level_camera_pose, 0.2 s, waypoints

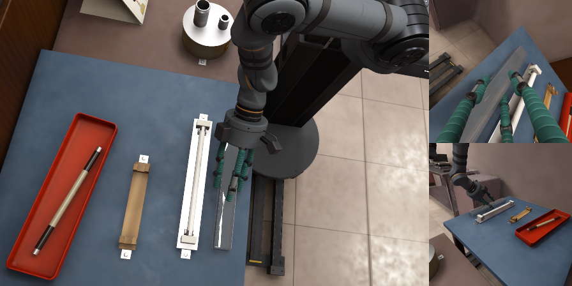R 177 872 199, -8 72 -69, -7 -69 -72, 52. Camera 1754, 15 93 34, 99 -16 0
R544718300492572431493431428052

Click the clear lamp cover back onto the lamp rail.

R544713300492572431493431428047
